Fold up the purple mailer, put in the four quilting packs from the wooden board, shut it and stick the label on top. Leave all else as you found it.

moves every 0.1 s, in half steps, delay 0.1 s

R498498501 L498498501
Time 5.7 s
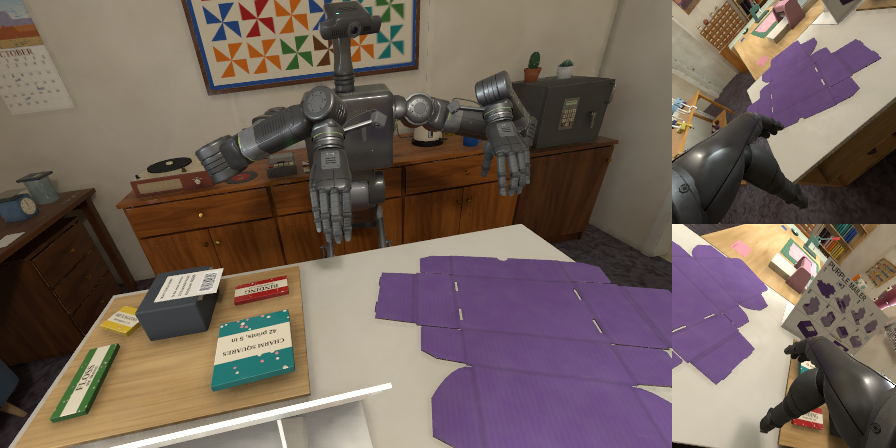C529 R495575385500600500502500400096t515488623i521606624m504606625r487607622l472604602e423552433 L588581430500600500498500600096t515512623i521394624m504394625r487393622l472396602e635573503

R498492504e497484502 L497492502
R498476504e492454507 L498476504e504468511
R498458504e491426512 L498458504e508440516
R498444504497500499500e495414515 L498446504497500499500e508424516
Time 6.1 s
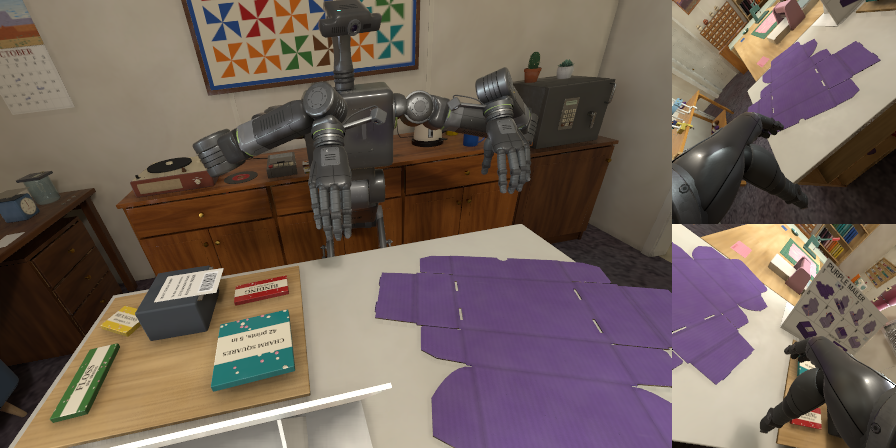C529 R495571385500600500502500400096t515488623i521606624m504606625r487607622l472604602e422544434 L588577430500600500498500600096t515512623i521394624m504394625r487393622l472396602e635567504

R498444504e497420514 L497442502e507426512
R497450502e500432512 L498450501500500500500e505436509
R497458499e501444509 L497458499e501448506
R497460499e501444509 L497460499e501448506
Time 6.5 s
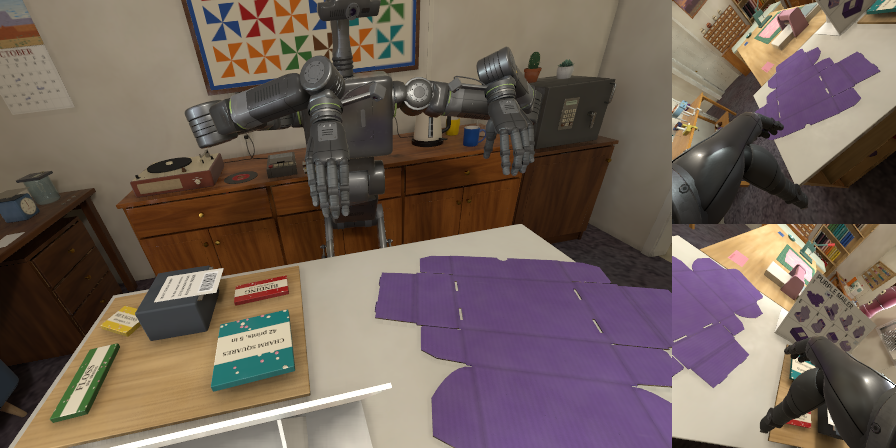C529 R495561385500600499502499400096t515488623i521606624m504606625r487607622l472604602e421530437 L588567431500600500498500600096t515512623i521394624m504394625r487393622l472396602e636554506

R499462498502500499500e501444509 L497460499e502448508
R498468501e501450506 L498466501e502452511
R498478501e499456505 L498476501e501452513
Re498470501 Le502468511
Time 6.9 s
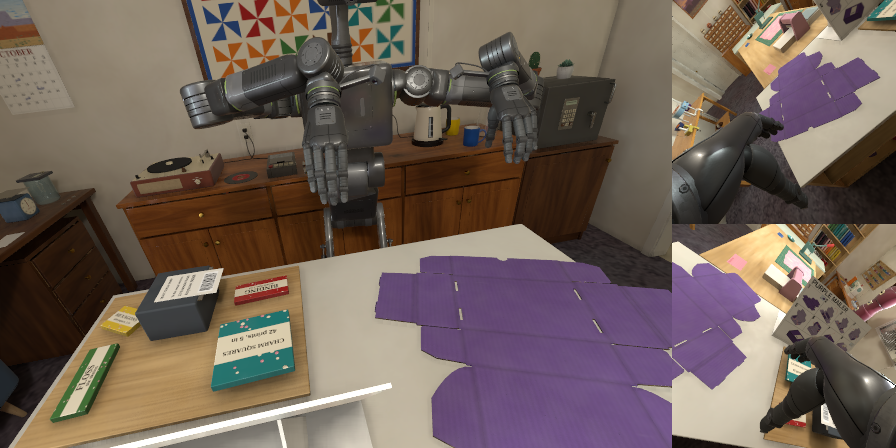C529 R495554385500600500502500400096t515488623i521606624m504606625r487607622l472604602e421519438 L589561430500600500498500600096t515512623i521394624m504394625r487393622l472396602e637544508

hold
hold
hold
hold
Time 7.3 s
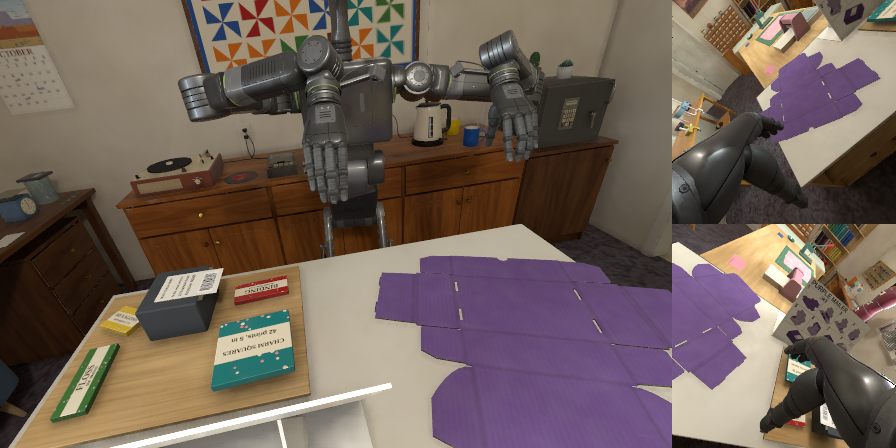C529 R495555385500600500502500400096t515488623i521606624m504606625r487607622l472604602e421518438 L588561430500600500498500600096t515512623i521394624m504394625r487393622l472396602e637542509

hold
B502506505
B505518513
B508532523
L512504497501500502500 B510542530
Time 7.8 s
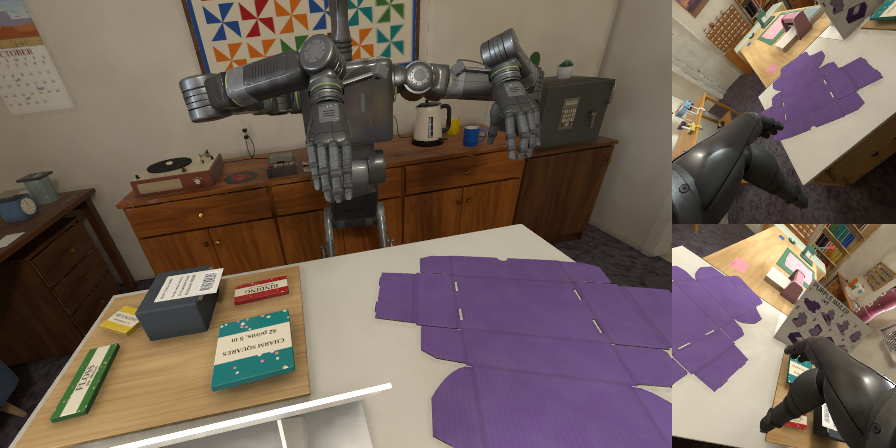C529 R502554384501600500504500400096t515488623i521606624m504606625r487607622l472604602e431518434 L594560432501600500496500600096t515512623i521394624m504394625r487393622l472396602e644542512

B511548534
B511547534
B510542531
B508532524
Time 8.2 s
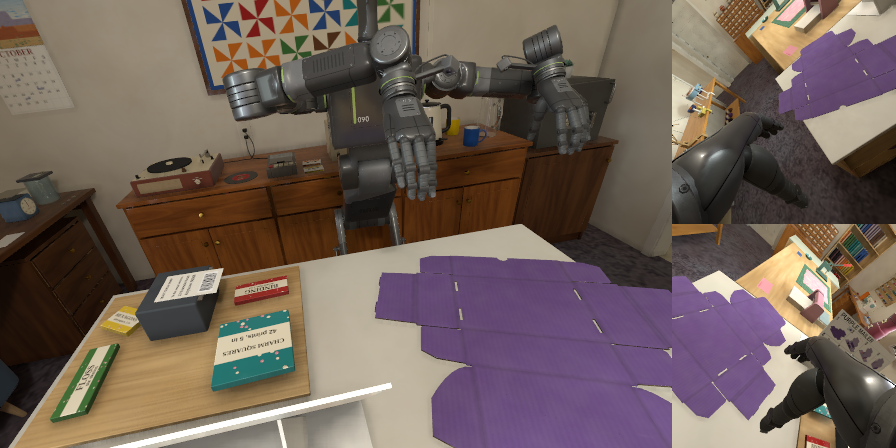C529 R539555381500600500514500401096t515488623i521606624m504606625r487607622l472604602e460518424 L625561437499600500486499599096t515512623i521394624m504394625r487393622l472396602e664543522

B505519514
hold
hold
hold
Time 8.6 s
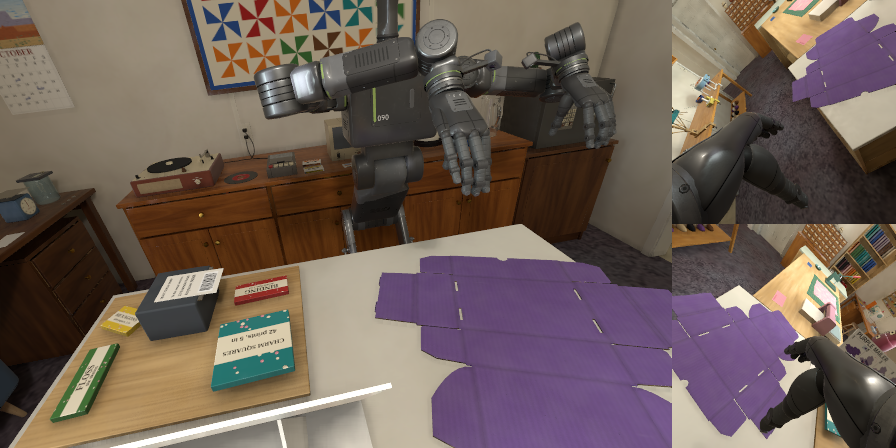C529 R550555381500600500518500402096t515488623i521606624m504606625r487607622l472604602e466518421 L635561440499600500482500598096t515512623i521394624m504394625r487393622l472396602e669543525

hold
hold
hold
hold
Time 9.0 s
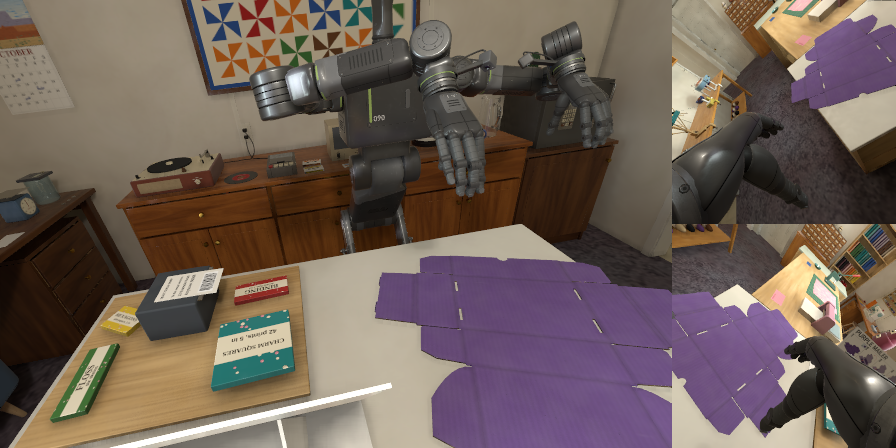C529 R549555381500600500518500402096t515488623i521606624m504606625r487607622l472604602e467518421 L634561440500600500482500598096t515512623i521394624m504394625r487393622l472396602e669543525

hold
hold
hold
hold
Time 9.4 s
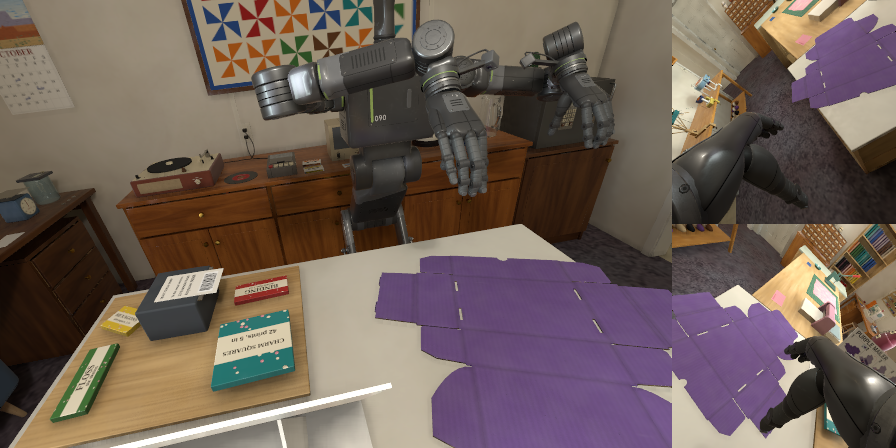C529 R549554381500600500518500402096t515488623i521606624m504606625r487607622l472604602e467518421 L634561440500600500482500598096t515512623i521394624m504394625r487393622l472396602e669543525

hold
Li499500500m500513500r500505501
Li496500500m500539491r500528499l501515506
Li495500500m501555468r501559478l505546502
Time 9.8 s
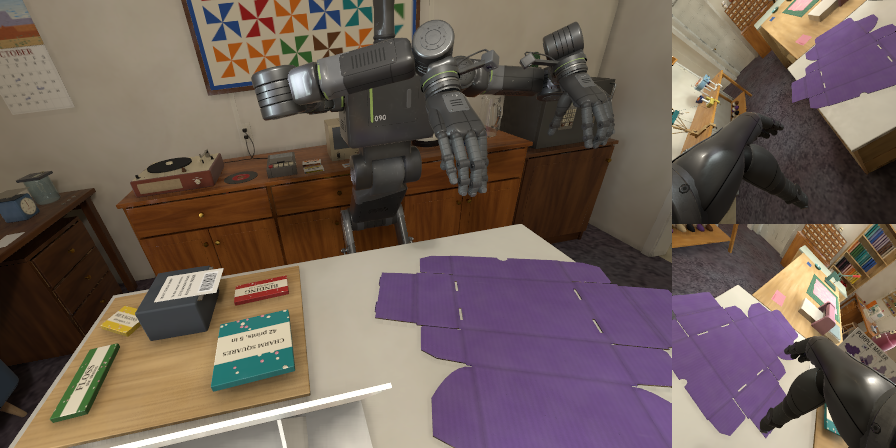C529 R549555381500600500518500402096t515488623i521606624m504606625r487607622l472604602e467518421 L634561440500600500482500598096t515512623i520394624m504403625r487397622l472396603e669543525

Li496500500m502544454r502557452l507562477
Lm502520462r503531449l505544453
Ll502515461
Ll500499480
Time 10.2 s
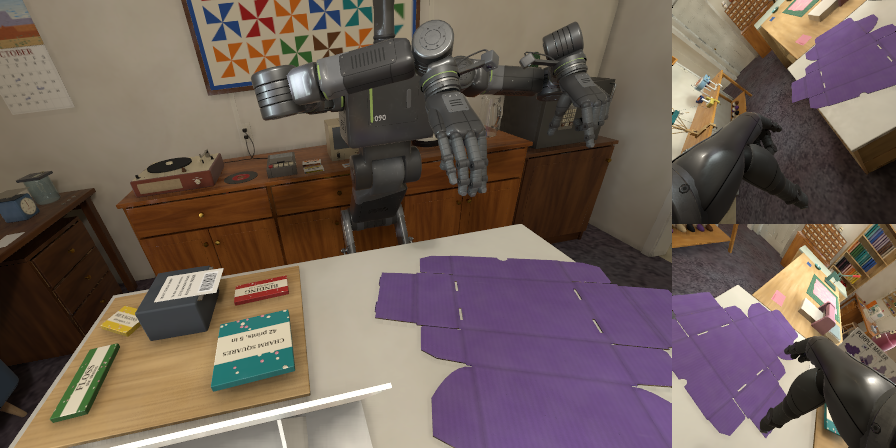C529 R549555381500600500518500402096t515488623i521606624m504606625r487607622l472604602e467518421 L634561440500600500482500598072t515512623i516395624m506456577r490460571l478463571e669543525

Ll501499495
Ll501500498
Ri498500500m500487500r500495501 Ll501500499
Ri496500500m500461491r500472499l501485506
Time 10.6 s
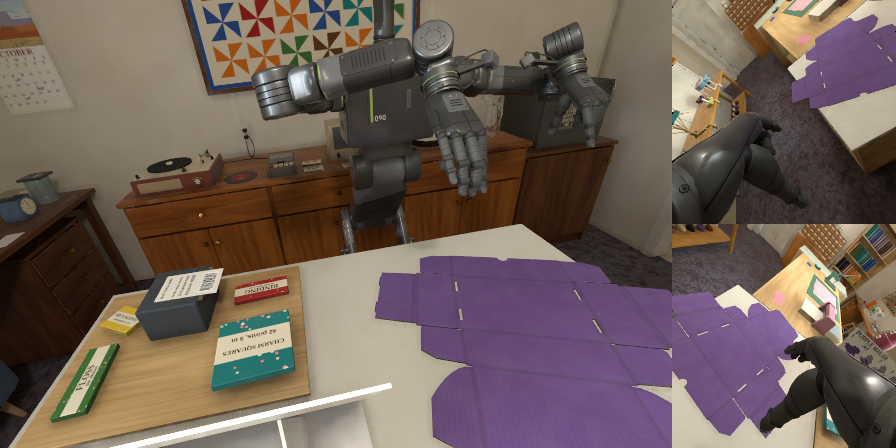C529 R549555381500600500518500402096t515488623i521606624m504606625r487607622l472604602e467518421 L634561440500600500482500598072t515512623i516395624m506456575r490460567l479461561e669543525

Ri495500500m501445468r501441477l505454502
Rm502456454r502443452l507438477
Ri498500500m502480462r504470449l505456453
Rl502485461
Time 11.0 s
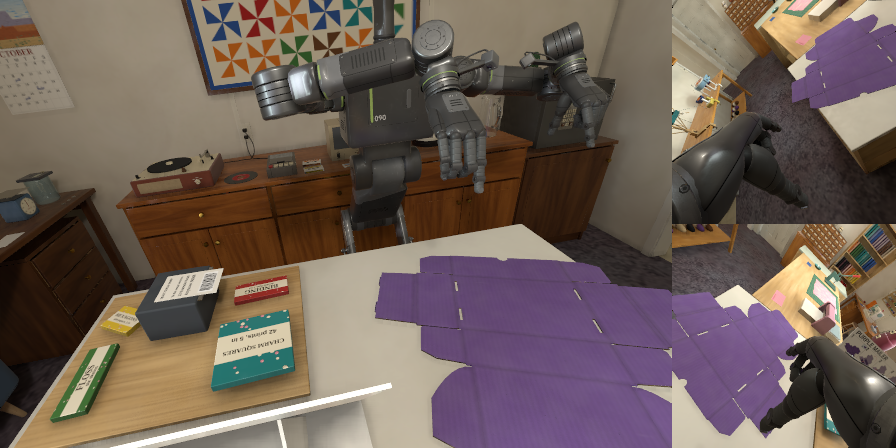C529 R549555381500600500518500402072t515488623i516604624m505545585r490541585l477544591e467518421 L634561440500600500482500598072t515512623i516395624m506456575r490460567l479461560e669543525

Rl501501480
Rl501501495
Rr500500499
R500500504501500497500l500500499
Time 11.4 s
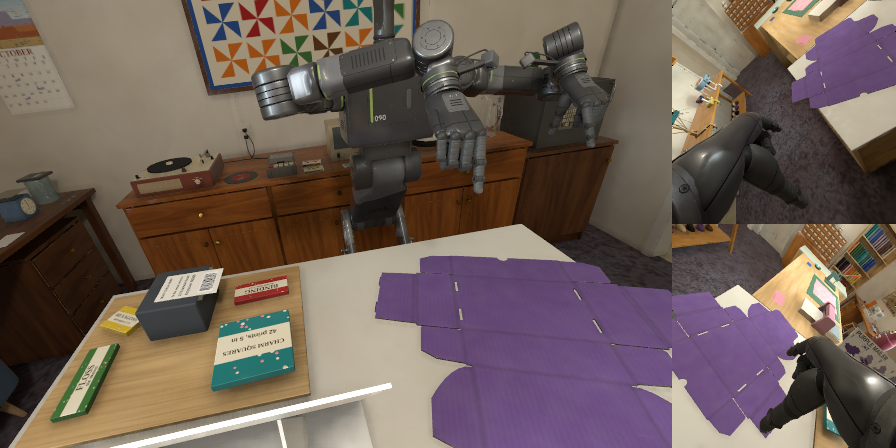C529 R549554381500600500518500402072t515488623i515606624m506544575r490540567l479539561e467518421 L634561440500600500482500598072t515512623i516395624m506456575r490460567l479461560e669543525

R505504509505500492500
R514508515511500487500e496504500
R520510521516500481500e497508499
R526510528522500475500e491508501
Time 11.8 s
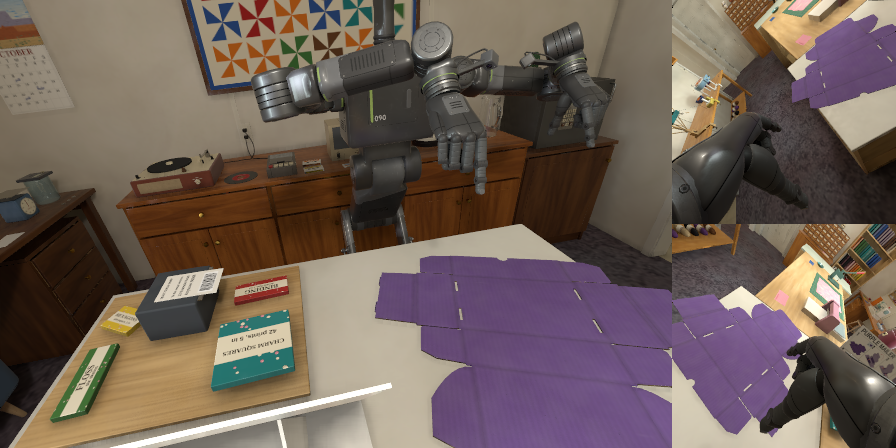C529 R552556383506600505518504402072t515488623i515606624m506544575r490540566l479539560e466519421 L634561440500600500482500598072t515512623i516395624m506456575r490460567l479461560e669543525

R533510536529502466500e490516499
R540508543535502460500e490520499
R545506552540504457500e490524499
R551500558547506453500e488522500
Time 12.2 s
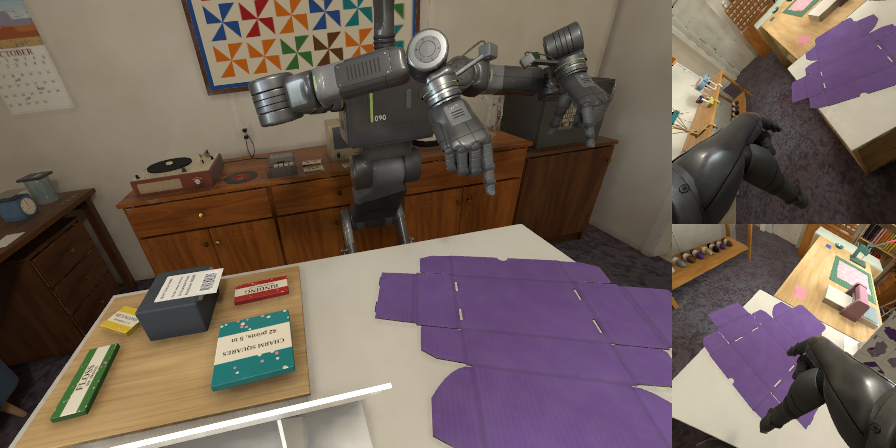C529 R559558390526594522519517403072t515488623i515606624m506544575r490540566l479539560e465522421 L634561440500600500482500598072t515512623i516395624m506456575r490460567l479461560e669543525

R552494562553508449500e482532501
R552486562561512447500e480534502
R550476563567514445500e485538502
R548468560574516444500e488544503
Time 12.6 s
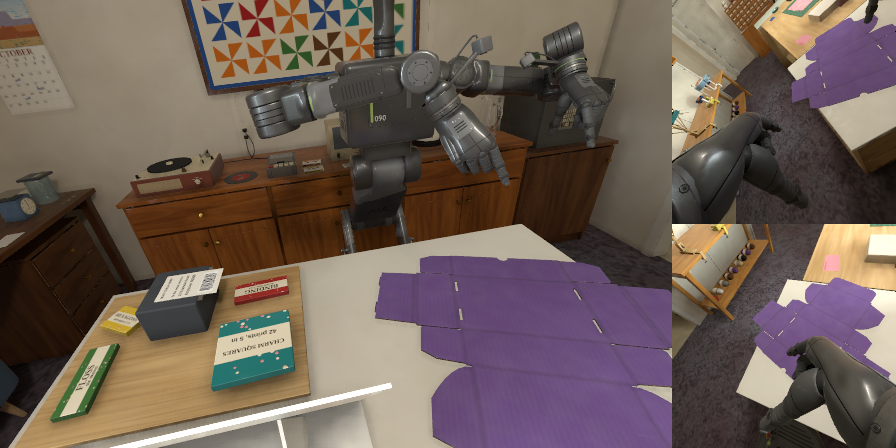C529 R571556403556567549524543413072t515488623i515606624m506544575r490540566l479539560e462527421 L634561440500600500482500598072t515512623i516395624m506456575r490460567l479461560e669543525

R540464551577518446500e484546505
R533458536585522447500e487546506
R526456517591528450500e488550507
R517456494597534451500e483552510
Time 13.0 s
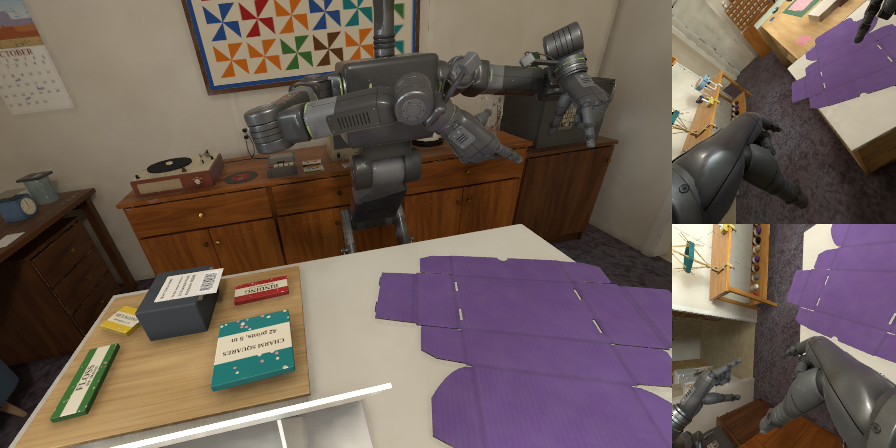C529 R582546414580501559539575446072t515488623i515606624m506544575r490540566l479539560e458538423 L634561440500600500482500598072t515512623i516395624m506456575r490460567l479461560e669543525

R506462471600538453500e484554512
R494474448604542456500e485554514
R483492426607546461500e486554515
R472512407612548465500e487552517
